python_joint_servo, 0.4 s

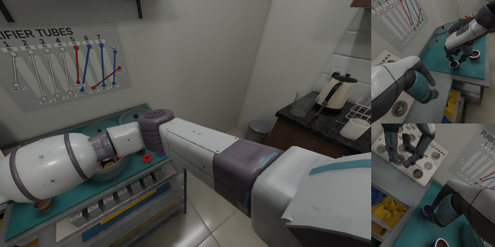R joints 99 5 -87 92 22 -89 87, 755 239 927, 24 0 -97, 97 -2 24, 5, tips 21 40 153, 24 76 156, 8 54 93. L joints 127 62 -110 84 119 -52 -40, 794 403 1000, -2 2 -100, -63 77 3, 3, tips 22 -41 153, 24 -75 155, 8 -54 93. Torso joints 451. Base. Camera 196 -56 1420, 60 -50 -62, -64 -77 0
right.servo_j([1.724, 0.088, -1.524, 1.607, 0.384, -1.555, 1.522])
right.gripper.move(0.005)
right.move_thumb(0.021, 0.040, 0.153)
right.move_index(0.024, 0.076, 0.156)
right.move_middle(0.008, 0.054, 0.093)
left.servo_j([2.225, 1.083, -1.919, 1.459, 2.071, -0.904, -0.697])
left.gripper.move(0.003)
left.move_thumb(0.022, -0.041, 0.153)
left.move_index(0.024, -0.075, 0.155)
left.move_middle(0.008, -0.054, 0.093)
torso.move(0.451)
base.move(0.000, 0.000, 0.000)

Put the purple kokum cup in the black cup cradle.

right.servo_j([1.719, 0.088, -1.526, 1.607, 0.378, -1.551, 1.525])
right.move_index(0.023, 0.076, 0.155)
right.move_middle(0.008, 0.054, 0.092)
left.servo_j([2.224, 1.082, -1.918, 1.457, 2.073, -0.906, -0.698])
left.move_index(0.024, -0.075, 0.154)
